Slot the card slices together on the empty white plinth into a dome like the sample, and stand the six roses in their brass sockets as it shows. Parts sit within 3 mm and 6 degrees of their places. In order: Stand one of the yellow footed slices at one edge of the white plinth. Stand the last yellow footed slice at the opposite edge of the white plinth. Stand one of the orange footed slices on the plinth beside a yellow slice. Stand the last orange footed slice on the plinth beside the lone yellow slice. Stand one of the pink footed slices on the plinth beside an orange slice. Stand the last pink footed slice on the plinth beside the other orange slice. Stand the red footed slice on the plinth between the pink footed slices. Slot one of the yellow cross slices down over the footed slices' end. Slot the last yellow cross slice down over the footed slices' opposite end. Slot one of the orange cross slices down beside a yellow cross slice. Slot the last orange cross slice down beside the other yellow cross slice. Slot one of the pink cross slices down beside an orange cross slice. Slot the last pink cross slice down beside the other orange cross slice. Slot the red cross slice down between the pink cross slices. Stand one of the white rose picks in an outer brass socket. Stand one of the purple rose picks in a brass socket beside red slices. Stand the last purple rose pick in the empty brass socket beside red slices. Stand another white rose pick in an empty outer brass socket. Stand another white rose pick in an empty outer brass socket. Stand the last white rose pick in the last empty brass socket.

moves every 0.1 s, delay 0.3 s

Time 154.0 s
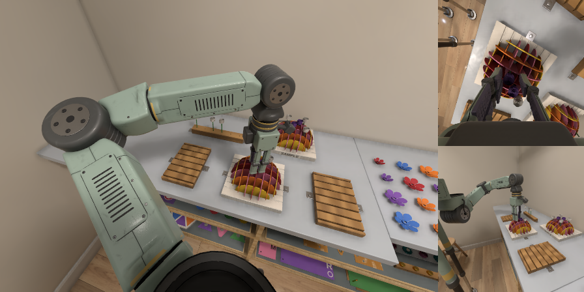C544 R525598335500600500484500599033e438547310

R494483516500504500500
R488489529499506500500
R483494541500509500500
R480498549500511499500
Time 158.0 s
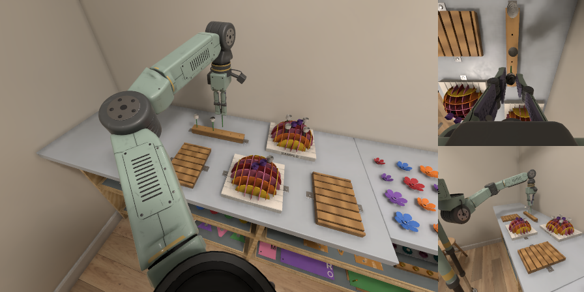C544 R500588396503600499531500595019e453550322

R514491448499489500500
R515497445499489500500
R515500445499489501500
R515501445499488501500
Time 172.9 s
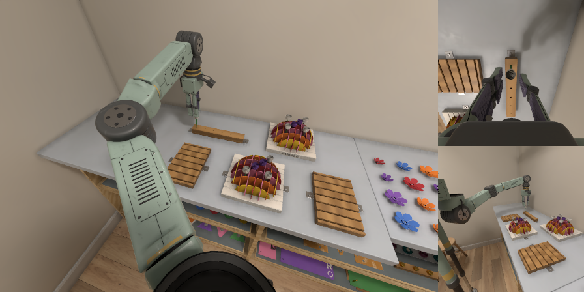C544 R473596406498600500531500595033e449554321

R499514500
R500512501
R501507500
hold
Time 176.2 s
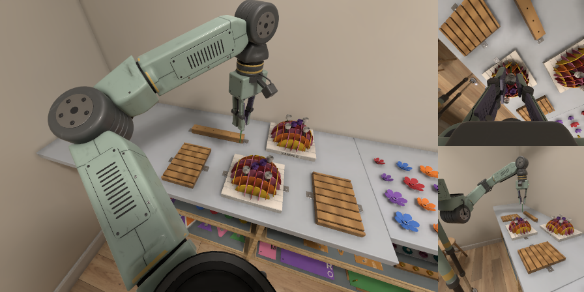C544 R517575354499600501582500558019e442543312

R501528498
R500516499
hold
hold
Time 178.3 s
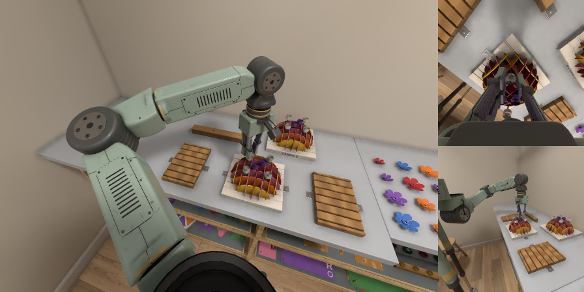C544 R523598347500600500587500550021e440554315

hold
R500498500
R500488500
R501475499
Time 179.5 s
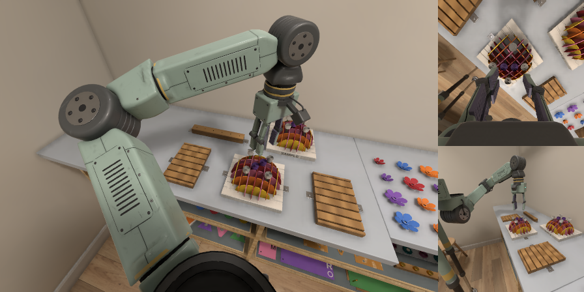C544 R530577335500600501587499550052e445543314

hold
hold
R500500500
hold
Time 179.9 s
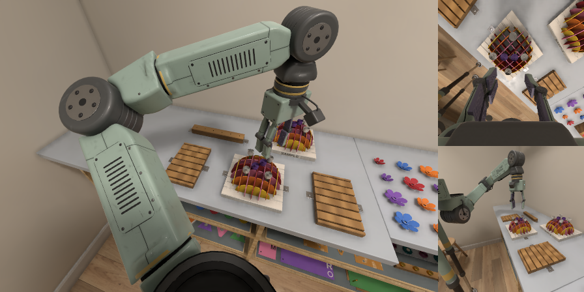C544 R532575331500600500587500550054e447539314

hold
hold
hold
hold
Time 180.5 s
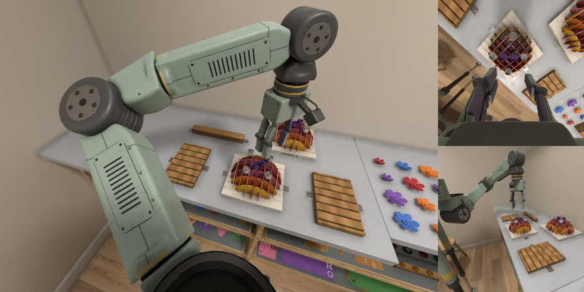C544 R532575331500600500587500550054e447540314

done
